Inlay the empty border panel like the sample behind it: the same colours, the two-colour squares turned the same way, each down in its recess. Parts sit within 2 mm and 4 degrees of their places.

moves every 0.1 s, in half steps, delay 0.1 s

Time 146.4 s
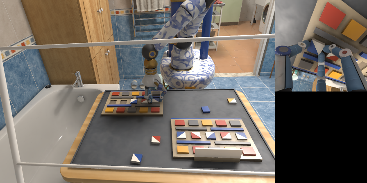C531 R505639459500600500401500516028t500461647i512507646m488507647e567529482

Rt500495501
Rt500495501i501501500m498500500
Rt500495501i501501500
Rt500495500i502501500m498500500
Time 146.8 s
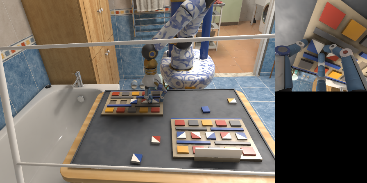C531 R505639459500600499401500516034t500455648i513508646m487508647e567529482

R500502500m499501500
Rt500499499m499501500
Rt500499499i502501500m499501500
Rt500499499
Rt500497500m499502500
Rt500496500i501501500
R500498500t500496500i501501500m499502500
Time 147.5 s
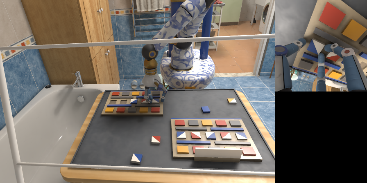C531 R505640459500600500401500516040t500451647i516510646m486509646e567529481

R500488500t500497500i502501500
R499478496t500497499m498501500
R499478479i502500500m498500500
R498484458i502501500m497500500
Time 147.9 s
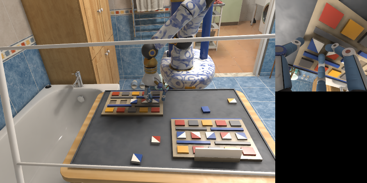C531 R505637459500600499401500516045t500446647i517511646m485510646e568528483

R495492432502498499500i502501500
R492498407i502501500m498501500e497544455
R491502386t500501500i503501500m498501500e492556448
R490500378e484560448
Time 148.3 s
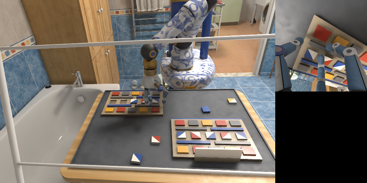C531 R504635446500600501401500515049t500445646i519511646m482510646e568533477

R490500376e474562450
R489500374e464566451
R489500374497498499500e454570455
R489500379
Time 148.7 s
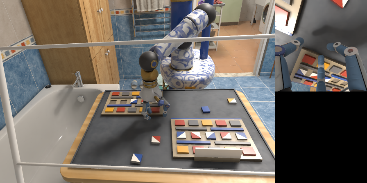C531 R501635420500600501401500515051t500446646i521512646m481511646e563547466

R490500393
R491504414
R495508444
R498512471
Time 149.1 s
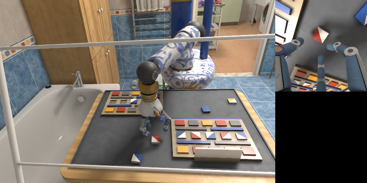C531 R499635398500600501401500514051t500446646i522512646m481511646e551562459

R498508488
hold
hold
hold
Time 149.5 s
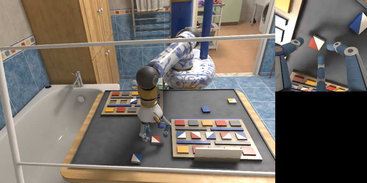C531 R499637394500600500401500514051t500446646i522512646m481511646e548565458

hold
hold
R499498498
hold
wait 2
